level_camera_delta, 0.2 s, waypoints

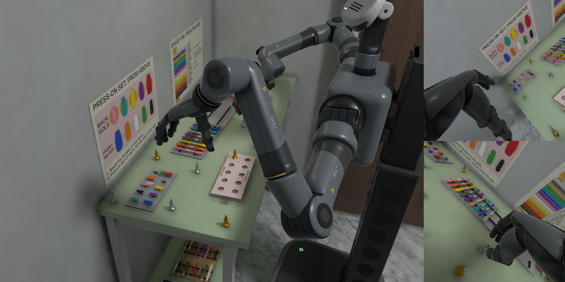R 135 715 1342, 1 100 0, -99 1 17, 22, tips 16 27 123, 25 67 124, 6 66 125, -13 41 66. L -59 475 742, 0 100 0, 89 0 -45, 96, tips 17 13 122, 29 -106 123, 6 -107 125, -18 -107 121. Base. Camera 790, 0 54 84, 100 0 0

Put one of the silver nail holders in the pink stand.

R499503500500500500499t500500500i500500500m500500499r500500499 L500500500 B500500500
